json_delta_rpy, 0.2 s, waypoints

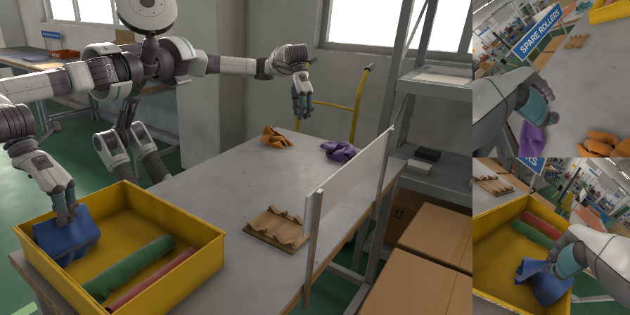R 624 -677 981, 3 1 -100, 100 0 3, 0, tips 21 48 152, 29 67 154, 5 64 154. L 737 278 1033, 0 0 -100, -82 57 0, 31, tips 21 -32 154, 30 -83 154, 6 -83 155. Base. Camera 1385 -961 1465, -56 71 -42, 78 62 1

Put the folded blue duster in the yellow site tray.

{"right": {"position": {"x": 32.0, "y": -0.1, "z": -32.4}, "rotation": {"roll": -0.3, "pitch": 2.2, "yaw": 0.4}, "thumb": {"thumb_x": 4.1, "thumb_y": 24.8, "thumb_z": -10.8}, "index": {"index_x": -0.3, "index_y": -15.9, "index_z": -7.0}, "middle": {"middle_x": 1.1, "middle_y": -9.7, "middle_z": -5.0}}, "left": {"position": {"x": -0.1, "y": 0.4, "z": -0.1}, "thumb": {"thumb_x": 0.0, "thumb_y": -0.1, "thumb_z": 0.0}, "index": {"index_x": 0.0, "index_y": 0.1, "index_z": 0.0}, "middle": {"middle_x": 0.0, "middle_y": 0.2, "middle_z": -0.1}}, "base": {"forward": 0.1, "left": 0.0, "turn_left": 0.0}}
